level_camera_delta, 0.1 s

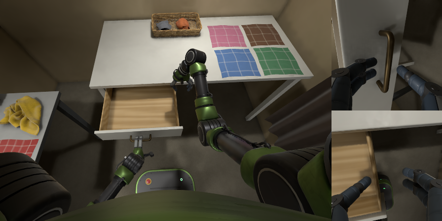R 98 717 529, 13 99 1, 99 -13 5, 56, tips 0 -37 145, 12 36 146, -12 36 146. L -153 867 247, -5 53 84, 3 85 -53, 36, tips 0 27 146, 12 -26 147, -12 -26 147. Base. Head -3 62. Camera 1574, 0 88 47, 100 0 0

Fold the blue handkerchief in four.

R500500500500500500501t500500500i500500500m500500500 L501487481500500500501t500500500i500500500m500500500 B500500500
